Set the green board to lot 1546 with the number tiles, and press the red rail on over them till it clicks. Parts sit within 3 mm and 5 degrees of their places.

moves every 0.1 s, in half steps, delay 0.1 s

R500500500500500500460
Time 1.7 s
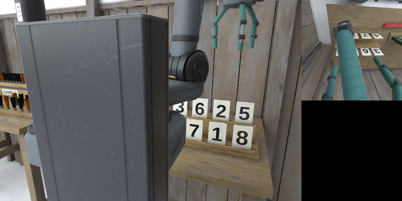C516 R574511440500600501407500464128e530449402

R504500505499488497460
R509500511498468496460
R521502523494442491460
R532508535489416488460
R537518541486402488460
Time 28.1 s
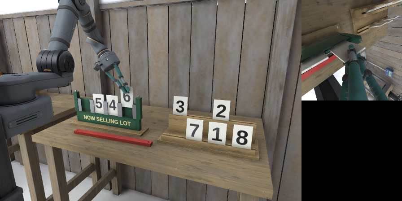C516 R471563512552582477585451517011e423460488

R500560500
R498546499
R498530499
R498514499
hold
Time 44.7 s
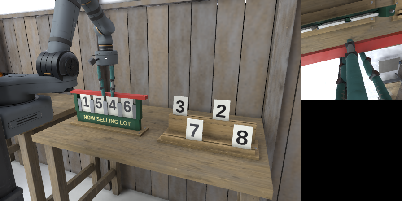C516 R449559505500600500599500512043e434455457

R473484592500502500500
R475498582500502500500
R484510554503502499500
R493516524
R498514506
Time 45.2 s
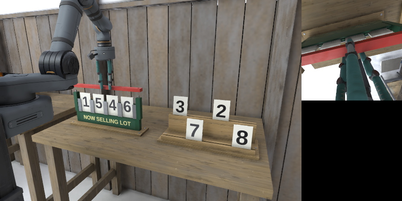C516 R444558523500600500599500510043e432458471

R500508500
hold
hold
hold
R498508499499500502500
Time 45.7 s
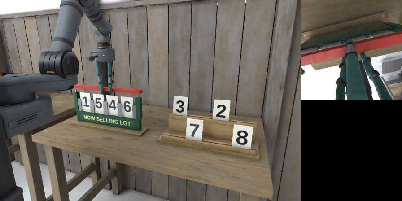C516 R444560523500600501599500510043e432459472

R498516499496500502500
R500518500
R500516500
R498514499
R499516497
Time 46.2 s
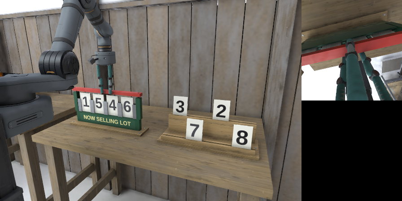C516 R444564523499600499599501511043e433461475

R498518499
R499518497499500502500
R499522497
R501528498
hold
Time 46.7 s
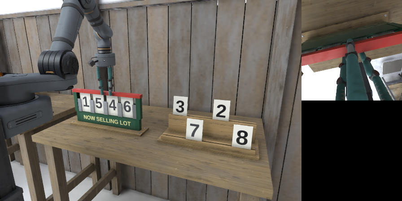C516 R444566523500600501599500511043e433461475

hold
R498518499499500502500
R498508499
R498500499
R498494499
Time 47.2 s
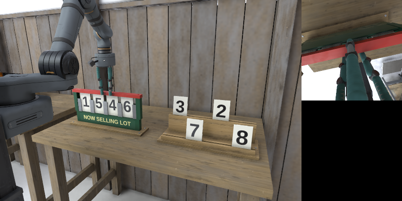C516 R444566523500600501599500511043e433461474

hold
R498492499
hold
R498492499500500500500
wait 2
R498492499500500500531
hold
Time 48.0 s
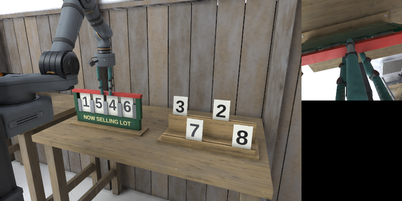C516 R444566523500600501599500511043e433460474

R500490500
R501494498
R502484501
R501468498
R499448494507500497500
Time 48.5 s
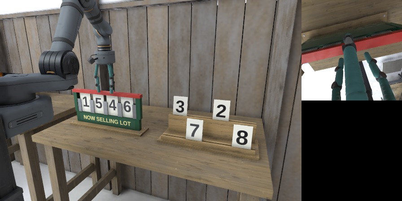C516 R444562523500600501599500511074e432459473

R497436493516500494500
R495444489524500489500
R495456489528500487500
R495466489529500488500
R495470489529500488500
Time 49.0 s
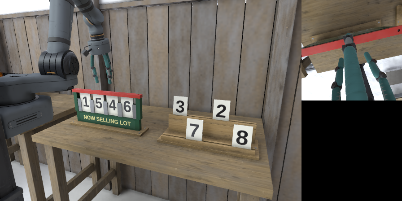C516 R443548521508598520599490510074e428452456

R497474491527500489500
R496478492521500490500
R498488496511500495500
R498498499503500499500
hold
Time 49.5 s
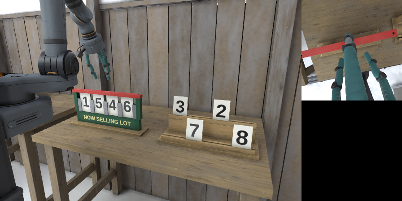C516 R442542519516591538598480507074e425449438

hold
hold
hold
hold
hold
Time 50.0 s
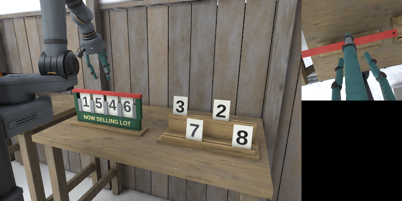C516 R442543519516591538598480507074e425449438

hold
hold
hold
hold
hold
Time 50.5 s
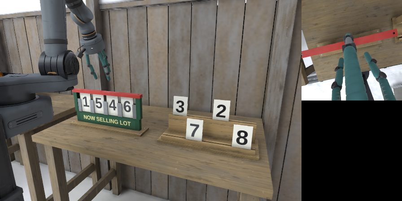C516 R442543519516591538598480507074e425449438

done
